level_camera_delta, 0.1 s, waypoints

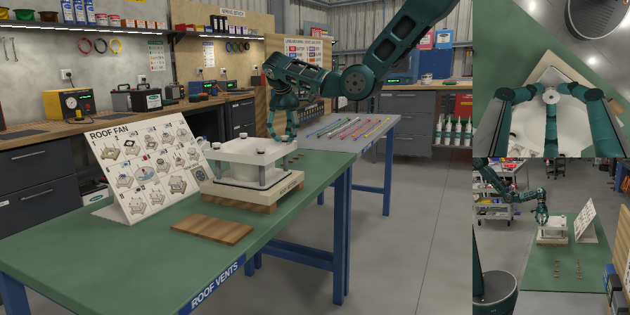R 149 243 1153, 0 100 0, -44 0 -90, 30, tips 0 -24 152, 20 11 152, -20 12 153. Base. Camera 1233, -2 26 97, 100 6 0

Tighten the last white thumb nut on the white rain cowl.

R501500500500446500509t500496500i504502500m496502500 B500500500
